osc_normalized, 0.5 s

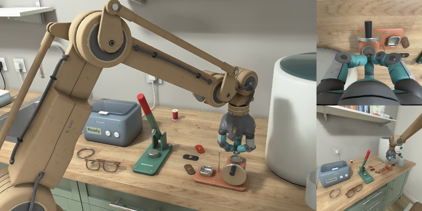R 517 -352 132, 0 0 -100, 50 87 0, 12, tips 0 -16 109, 14 8 112, -14 8 112. Camera -280 -460 630, 83 38 -41, 39 -92 -6

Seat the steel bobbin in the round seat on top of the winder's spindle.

[0.010, -0.005, -0.164, 0.000, 0.000, 0.000, 1.00, 0.000, 0.000, 0.000, 0.006, 0.006, 0.006, -0.012, 0.000, 0.006]
